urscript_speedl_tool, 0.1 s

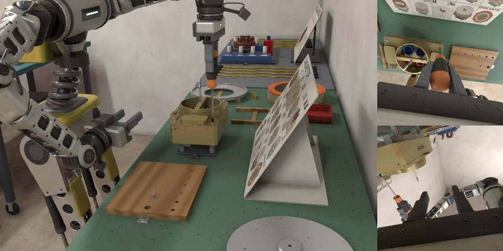R -174 378 1078, 47 -15 87, -88 1 47, 48. L 52 253 1097, 0 100 0, -31 0 -95, 31. Base. Camera 529, -1 36 93, 100 4 0

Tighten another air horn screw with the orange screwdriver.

speedl(in_tool([0.000, 0.000, 0.000, 0.00, 0.00, 0.00]), a=5) # right
rq_move(143) # right
speedl(in_tool([0.004, 0.003, 0.000, -0.05, -0.05, 0.36]), a=5) # left
rq_move(223) # left
set_base([0.000, 0.000, 0.00])
